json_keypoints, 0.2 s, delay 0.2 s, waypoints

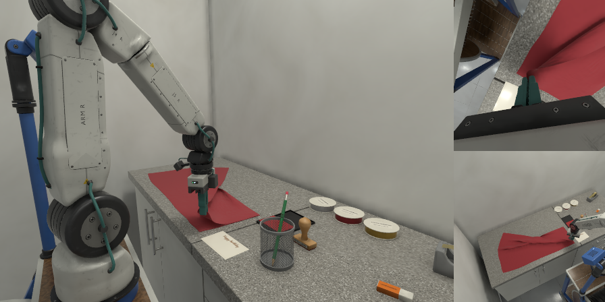R 547 67 57, 0 0 -100, 71 71 0, 2. Camera 222 -655 402, 49 85 -20, 86 -50 -3
{"arm": {"points": [547.3, 67.8, 177.0, 539.5, 59.7, 57.0, 555.0, 75.1, 57.0]}}

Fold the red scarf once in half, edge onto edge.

{"arm": {"points": [547.7, 67.8, 177.3, 540.6, 60.3, 57.4, 554.8, 74.4, 57.3]}}
